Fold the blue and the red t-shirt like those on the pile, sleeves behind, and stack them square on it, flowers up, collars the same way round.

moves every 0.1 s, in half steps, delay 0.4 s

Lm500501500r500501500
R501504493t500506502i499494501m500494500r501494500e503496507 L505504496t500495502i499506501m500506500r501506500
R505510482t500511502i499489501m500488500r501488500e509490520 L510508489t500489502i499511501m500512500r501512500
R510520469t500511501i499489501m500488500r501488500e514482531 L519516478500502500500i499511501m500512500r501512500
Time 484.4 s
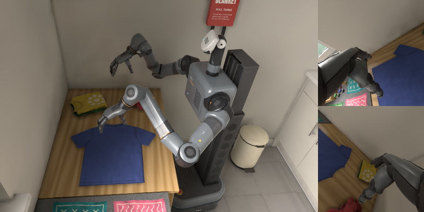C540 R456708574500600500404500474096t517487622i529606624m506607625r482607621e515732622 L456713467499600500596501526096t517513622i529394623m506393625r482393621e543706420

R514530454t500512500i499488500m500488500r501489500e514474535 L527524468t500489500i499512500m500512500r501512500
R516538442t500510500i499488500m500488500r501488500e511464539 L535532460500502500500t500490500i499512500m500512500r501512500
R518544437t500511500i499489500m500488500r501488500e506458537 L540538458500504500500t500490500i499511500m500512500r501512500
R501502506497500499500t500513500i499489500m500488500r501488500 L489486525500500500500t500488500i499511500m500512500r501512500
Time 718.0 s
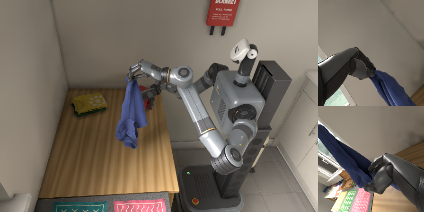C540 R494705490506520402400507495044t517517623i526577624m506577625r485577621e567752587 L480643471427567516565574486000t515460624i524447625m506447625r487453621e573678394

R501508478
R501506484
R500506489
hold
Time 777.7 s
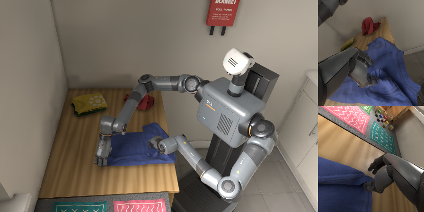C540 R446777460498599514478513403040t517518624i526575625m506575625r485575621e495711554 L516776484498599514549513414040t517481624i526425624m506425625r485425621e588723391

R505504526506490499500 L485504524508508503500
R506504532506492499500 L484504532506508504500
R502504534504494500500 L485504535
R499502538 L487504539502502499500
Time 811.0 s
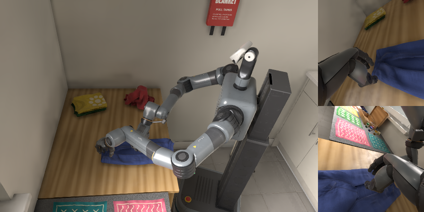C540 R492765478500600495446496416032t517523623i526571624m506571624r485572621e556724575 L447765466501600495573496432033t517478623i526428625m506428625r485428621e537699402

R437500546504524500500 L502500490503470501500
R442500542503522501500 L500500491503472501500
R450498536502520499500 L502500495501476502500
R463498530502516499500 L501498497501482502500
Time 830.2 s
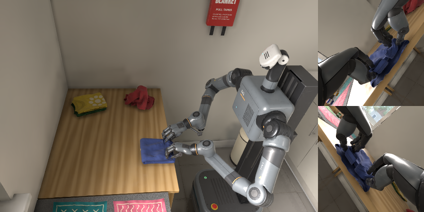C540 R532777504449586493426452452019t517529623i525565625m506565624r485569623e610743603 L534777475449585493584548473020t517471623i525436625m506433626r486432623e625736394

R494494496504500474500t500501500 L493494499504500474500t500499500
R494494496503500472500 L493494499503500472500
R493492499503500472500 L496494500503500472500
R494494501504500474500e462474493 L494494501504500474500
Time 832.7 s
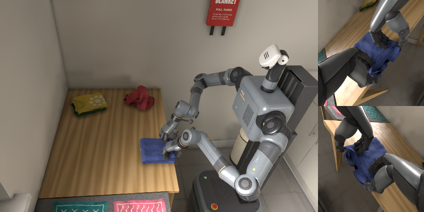C540 R536776504516599502414515451038t517519623i526574624m506574625r485574621e588732598 L538776476516599502596486475038t517481623i526426625m506426625r485426621e607723394

R535502504501500506500 L535502504500500504500e517500490
R534502507499500512500 L533502505500500513500e524508491
R531500506498500521500 L532500503497500521500
R528498505496500526500 L529496502496500526500
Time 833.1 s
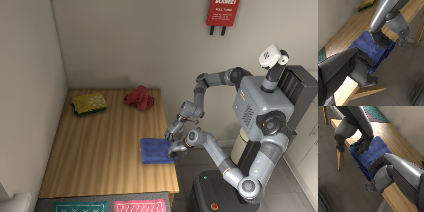C540 R544777505515599502414514451038t517519623i526574624m506574625r485574621e592733601 L546777477514599502596487475038t517481623i526426625m506426625r485426621e611724392

R527496505497500528500 L528496503497500528500
R524496504497500528500 L523496503496500526500
R519496502497500523500 L519494502497500523500
R512496503499500516500 L513496500498500519500
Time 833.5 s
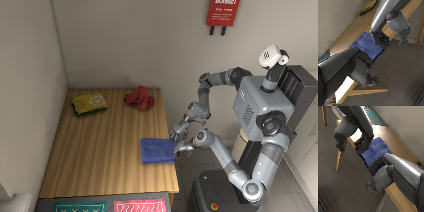C540 R551778506505600501413505451038t517519623i526574624m506574625r485574621e598734605 L553777478505600501597496475038t517481623i526426625m506426625r485426621e616725390

R507496501499500512500 L509496500499500512500
R504498500
hold
hold
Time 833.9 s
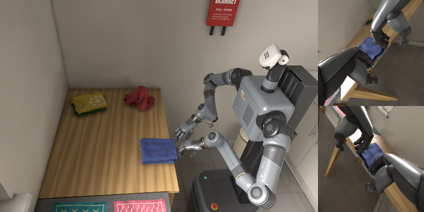C540 R556776507485599498414486451038t517519623i526574624m506574625r485574621e607736608 L558776479485599498596514475038t517481623i526426625m506426625r485426621e623729389

hold
hold
R500502500500500504500t500497500i500503500m500503500r500504500e500496504 L500502500500500504500t500503500i500497500m500497500r500497500
R500504500498500510500t500491500i501509500m500509500r499509500 L503504501499500512500t500508500i501492500m500491500r499491500
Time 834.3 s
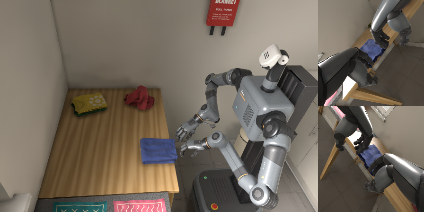C540 R557776507480598497415481451038t517519623i526574624m506574625r485574621e609737609 L559775479480598497595519475038t517481623i526426625m506426625r485426621e625730389

R503506501499500516500t500487500i501513500m500513500r499513500 L503506501499498516500t500513500i501487500m500487500r499487500
R504508500498502521500 L503508501498498521500i501490500
R504510498496502524500 L503510501498498525500e517514503
R502512499495502527500 L504512500497498528500
R504514500495502528500 L505514502497498528500
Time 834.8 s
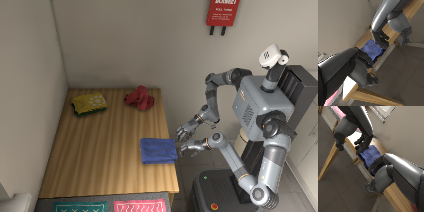C540 R556776507476597497416478451044t517517623i526577624m506577625r485577621e610736609 L558776479476597497594523475044t517483623i526423625m506423625r485423621e626731389

R504514500495502528500 L503514503497498528500
R504516500495502528500 L503514501498498529500
R503516501496502530500e514508496 L503516501498498529500
R500516500495502528500 L501518502498498529500
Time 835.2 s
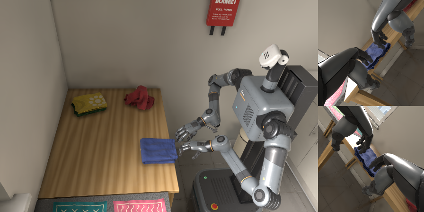C540 R556778507460591495420462453064t517507623i527587624m506587625r484587621e616739609 L558777479459591495589539476064t517493623i527413625m506413625r484413621e630734390

R497518499494502529500 L496518502498498529500
R493520499494502529500 L492518501498498529500e492514517
R490518498495502528500 L491518500499498527500
R488516497496500526500 L488518499498498525500
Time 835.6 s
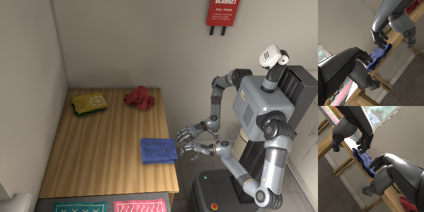C540 R557781507440580492430444456064t517506623i527587624m506587625r484587621e621742608 L559780479440580492579557476064t517494623i527413625m506413625r484413621e634738392

R488516497497500521500 L488516499499500522500
R490512498496502515500 L489512500499500518500
R495508498496502511500 L494508501499498512500
R497504499
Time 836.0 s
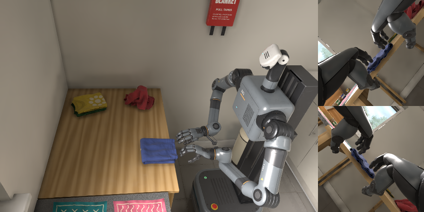C540 R555784506424564490444428460064t517506623i527587624m506587625r484587621e621744605 L557784479424565490565572476064t517494623i527413625m506413625r484413621e633742396

R498502501501500502500 L500500500501500502500
R500500500
hold
hold
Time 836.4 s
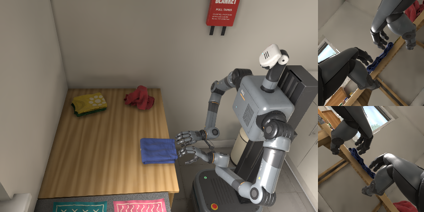C540 R553787506416554489453420463064t517506623i527587624m506587625r484587621e620747602 L554786479416553489555580476064t517494623i527413625m506413625r484413621e632745399

R498496496499500503500 L497498499499500503500
R495492494499500507500 L496494495498500505500
R491490491500500511500 L492490493498500510500
R490490487500500513500 L490488492500500513500
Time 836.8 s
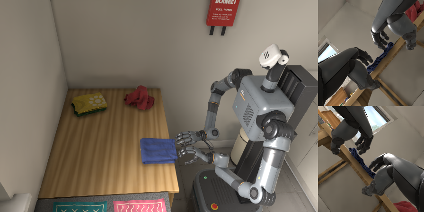C540 R553787506416553489454419463064t517506623i527587624m506587625r484587621e620747602 L554786479416553489554581476064t517494623i527413625m506413625r484413621e632745400

R484492490498500514500 L486490493499500516500
R480494489498500514500 L481494493498500514500
R476496491499500512500 L477498493499500512500
R475498494499500507500 L475500494499500507500
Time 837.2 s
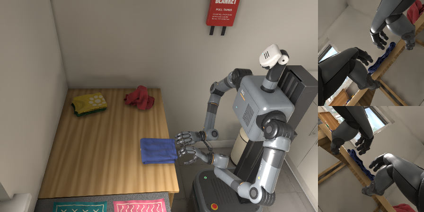C540 R551785504413548489459417463064t517506623i527587624m506587625r484587621e619748601 L553784478413548488549584475064t517494623i527413625m506413625r484413621e631744399

R473500495500500504500 L473500495498500505500
R472500495500500504500 L472500497500500504500
R473500499500500504500 L473500499500500504500
R476500500500500504500 L475500498500500504500
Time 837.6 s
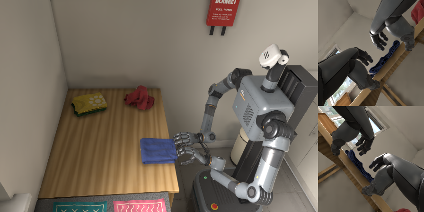C540 R547784502409539488467412464064t517506623i527587624m506587625r484587621e616750597 L549783476409539488541588474064t517494623i527413625m506413625r484413621e629745400

R480500500499500503500 L481500498
R487500501499500503500 L487500500499500503500
R494500501
hold
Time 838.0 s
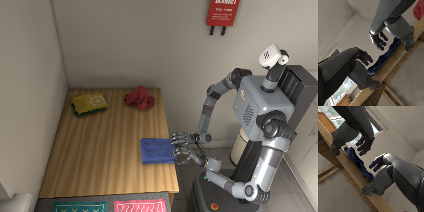C540 R541783501407536488470411465064t517506623i527587624m506587625r484587621e612750595 L543783476407536488538589474064t517494623i527413625m506413625r484413621e626745402

hold
hold
R503498501t500507500i499494500m500495500r500495500 Lt500494500i500504500m500505500r500505500
R504498500 L503498501
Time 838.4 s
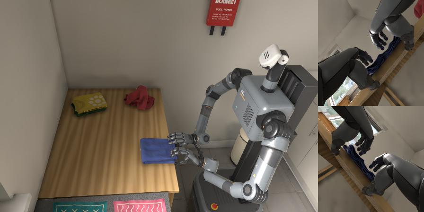C540 R538783501407534488472411465064t517506623i527587624m506587625r484587621e611750594 L540783475407534487536589473064t517494623i527413625m506413625r484413621e625745403

R504498500i499494500m500495500r500495500 L504496500t500494500i500504500m500505500r500505500
Rt500505500i500495500m500495500r500495500 L504496500t500495500i500505500m500505500r500505500
R502498499i500495500m500495500r500495500 Lt500496500m500505500r500505500
R504496500t500504500i500495500m500495500r500495500 L503498501t500496500i500505500m500505500r500505500
R504496500t500503500i500495500m500495500r500495500 L504498500t500496500i500505500m500505500r500505500
Rt500504500i500495500m500495500r500495500 L504498498i500505500m500505500r500505500
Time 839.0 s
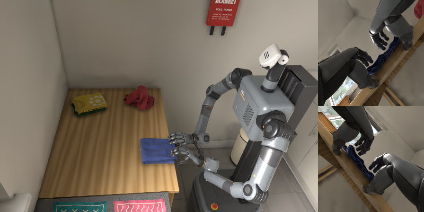C540 R539783501407534488472411465053t517512623i527581624m506583625r484583621e611750594 L541783475407534487536589473055t517488624i527417625m506417625r484418621e625745403

R502498499i500496500m500495500r500495500 L502498499t500496500i499505500m500505500r500505500
Rt500504500i500496500m500495500r500495500 L502498499t500496500i499506500m500505500r500505500
Rt500504500i500496500m500495500r500495500 Lt500496500i499506500m500505500r500505500
R500498500t500504500i500496500m500495500r500495500 L500498500t500496500i499506500m500505500r500504500
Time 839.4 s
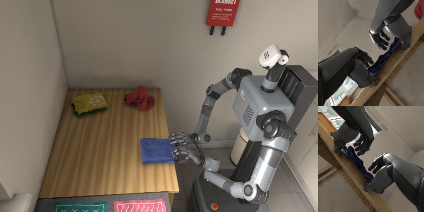C540 R540782501407534488472411465043t517516623i526576624m506577625r485577621e611750594 L541782476407534487536589473045t517484624i526422625m506423625r485423621e625745402

Rt500504500i500496500m500495500r500495500 Lt500496500i499506500m500505500r500504500
R500498500t500504500i500496500m500495500r500495500 L500498500t500496500i499506500m500505500r500504500
Rt500504500i500496500m500495500r500495500 L500498500t500496500i499506500m500505500r500504500
R502498499t500504500i500496500m500495500r500495500 L500498500t500496500i499506500m500505500r500504500
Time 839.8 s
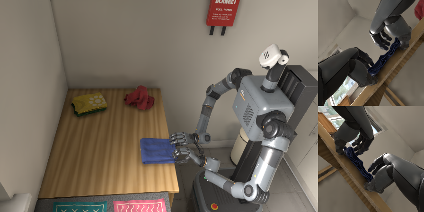C540 R540782501407534488472411465033t517521624i526570624m506571625r485571621e611750594 L542782475407534487536589473034t517480624i526429625m506429625r485429621e626745402

R500498500t500504500i500496500m500495500r500495500 L500498500t500495500i499506500m500505500r500504500
Rt500504500i500496500m500495500r500495500 L500498500t500495500i499507500m500505500r500504500
Rt500505500i500496500m500495500r500495500 Lt500495500i499507500m500505500r500504500
Rt500505500i500496500m500495500r500495500 L498498501t500495500i499507499m500505500r500504500
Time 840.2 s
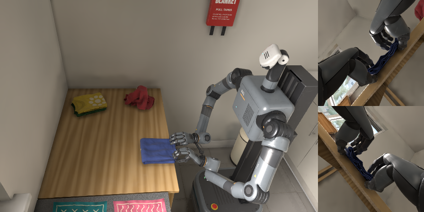C540 R540782501407534488472411465024t517525624i525566624m506565625r486565621e611750594 L542781475407534487536589473023t517475624i525436625m506435625r486434621e626744402

R498498501t499505500i500495500m500495500r500495500 Lt500495500i499508499m500506500r500504500
Rt500506500i500495500m500494500r500495500 L497500499t500495500i499507499m500506500r500505500
R497498499t500507500i500495500m500494500r500495500 Lt500494500m500506500r500505500e493496499
Rt500508499i500495500m500494499r500495500 Lt500493499m500506499r500505500
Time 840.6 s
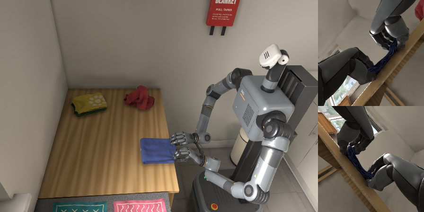C540 R540782501407534488472411465014t517530624i525561625m506559625r486559621e611750595 L542781475407534487536589474011t517470624i524444625m506441625r486439621e626744402

Rt500509499i499494500m500495499r500495500 Lt501489497i499506498m500503498r501507500
Rt500511499i499494499 L497500499t502475491i499514494m500507496r501507500
Rt500507499m500498499 Lt504464484i498521490m500510494
R494500501t502521494i499489496m500493497 Lt505462482i498523489m500511494
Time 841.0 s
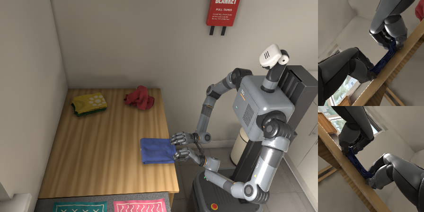C540 R540782501407534488472411465006t517532625i524556625m506552625r487553621e611750595 L542781475407534487536589474004t517469625i524449625m506448625r487444621e625744402

Rt504533487i499482493m500489495
Rt505542480i498477490m500486493
R494498501
R496496500m500486492 L500498500
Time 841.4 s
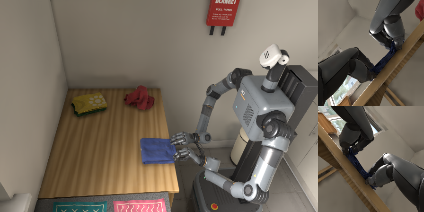C540 R540781501407535488472411465003t516532626i524553626m506551626r487548621e612750595 L542781475407534487536589474001t517467624i524449625m506449625r487452621e625744402

R496494502r500499500 L500494500
R496488502 L500488500
R498484501 L502484499
R498480501501500497500 L503480501501500497500
